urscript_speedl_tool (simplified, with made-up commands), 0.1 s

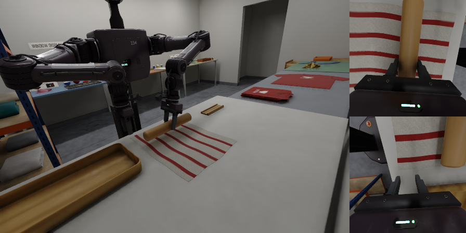R -257 352 673, 0 100 0, 66 0 -76, 40. L -56 359 702, -19 97 -16, -66 0 75, 47. Base. Camera 1273, -3 40 91, 100 8 0

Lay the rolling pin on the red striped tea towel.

right: speedl(in_tool([0.000, 0.000, 0.000, 0.00, 0.00, 0.00]), a=5)
right: rq_move(161)
left: speedl(in_tool([-0.014, -0.003, 0.052, 0.00, 0.00, 0.00]), a=5)
left: rq_move(172)
set_base([0.000, 0.000, 0.00])
